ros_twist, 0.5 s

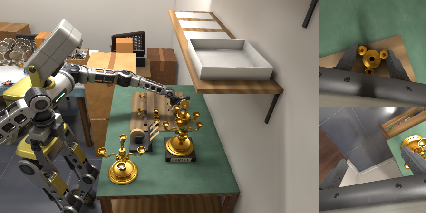R 280 -319 348, 0 0 -100, 0 100 0, 110. L 700 372 26, 60 -15 -79, -24 -97 0, 58. Base. Camera 735 -818 966, -14 80 -58, 98 21 5

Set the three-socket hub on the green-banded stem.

right_twist: {linear: {x: 0.000, y: 0.000, z: 0.000}, angular: {x: 0.00, y: 0.00, z: 0.00}}
right_gripper: {position: 0.110}
left_twist: {linear: {x: -0.028, y: -0.023, z: 0.106}, angular: {x: 0.01, y: -0.01, z: -0.07}}
left_gripper: {position: 0.048}
cmd_vel: {linear: {x: 0.000, y: 0.000}, angular: {z: 0.000}}
